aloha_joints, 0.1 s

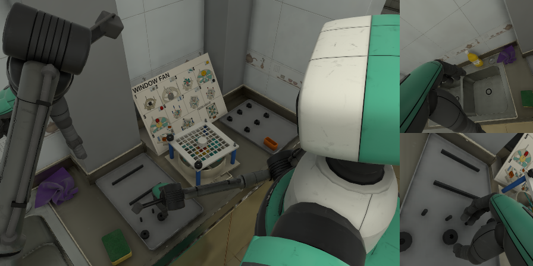R joints 17 12 -47 88 -17 -86 84, 447 -83 829, 1 2 -100, 79 -61 0, 40, tips 15 19 125, 23 74 125, 6 74 125, -10 40 66, -22 39 59. L joints 95 44 -46 110 73 -115 53, 424 172 1387, 0 0 -100, -100 0 0, 96, tips 15 12 123, 21 -106 124, 4 -106 125, -13 -107 122, -28 -104 102. Torso joints 393. Base. Camera 59 356 1719, 35 -64 -69, -87 -49 1
[1.654, 0.776, -0.803, 1.921, 1.282, -2.007, 0.925, 1.00, 0.015, 0.012, 0.123, 0.021, -0.106, 0.124, 0.004, -0.106, 0.125, -0.013, -0.107, 0.122, -0.028, -0.104, 0.102, 0.295, 0.204, -0.814, 1.541, -0.294, -1.497, 1.465, 0.42, 0.015, 0.019, 0.125, 0.023, 0.074, 0.125, 0.006, 0.074, 0.125, -0.010, 0.040, 0.066, -0.022, 0.039, 0.059, 0.393, 0.000, 0.000, 0.000]

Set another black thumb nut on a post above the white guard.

[1.654, 0.778, -0.802, 1.921, 1.282, -2.006, 0.923, 1.00, 0.015, 0.012, 0.123, 0.021, -0.106, 0.124, 0.004, -0.106, 0.125, -0.013, -0.107, 0.122, -0.028, -0.104, 0.102, 0.303, 0.145, -0.803, 1.479, -0.335, -1.540, 1.540, 0.42, 0.015, 0.019, 0.125, 0.023, 0.074, 0.125, 0.006, 0.074, 0.125, -0.010, 0.040, 0.066, -0.021, 0.039, 0.059, 0.393, 0.000, 0.000, 0.000]
